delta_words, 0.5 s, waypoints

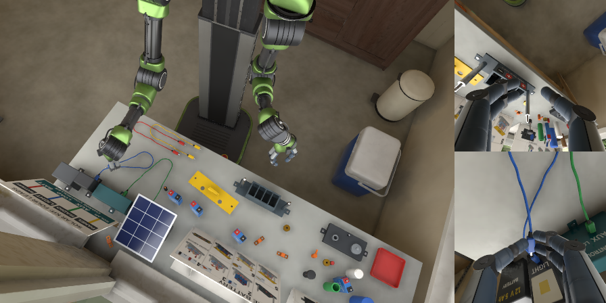R -396 1337 438, -12 97 -20, 53 -11 -84, 7, tips 0 -11 142, 12 13 145, -12 13 145. L 323 1234 438, 8 96 -25, 98 -3 17, 34, tips 0 26 146, 12 -25 147, -12 -25 147. Base. Camera 2175, 7 93 35, 100 -8 0

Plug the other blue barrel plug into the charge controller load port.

R right 43 down 20 near 65 tipaway 10 ccw 30 tipright 1 close 7t500512495i500488495m500489496 L right 0 open 1t500500500i500500500m500500500
